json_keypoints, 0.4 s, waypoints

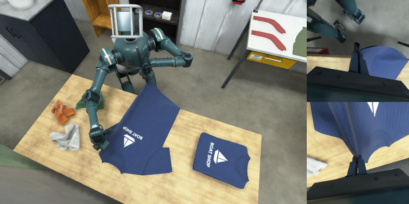R 593 -512 927, 13 -19 -97, 86 52 2, 4. L 270 -5 931, 2 1 -100, 86 51 3, 4. Base. Camera 934 -297 1936, -42 21 -88, 49 87 -3
{"right": {"points": [577.1, -489.5, 1044.2, 582.9, -518.4, 927.2, 603.6, -505.9, 927.7]}, "left": {"points": [266.7, -6.0, 1051.1, 279.7, 1.4, 931.5, 259.4, -10.6, 930.9]}, "base": [0.0, 0.0, 0.000]}

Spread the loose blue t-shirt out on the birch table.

{"right": {"points": [567.8, -475.1, 1077.6, 576.0, -498.5, 959.5, 596.8, -487.5, 961.2]}, "left": {"points": [281.0, 25.9, 1080.8, 298.6, 34.9, 962.0, 280.9, 25.8, 960.4]}, "base": [0.1, -0.3, 0.000]}
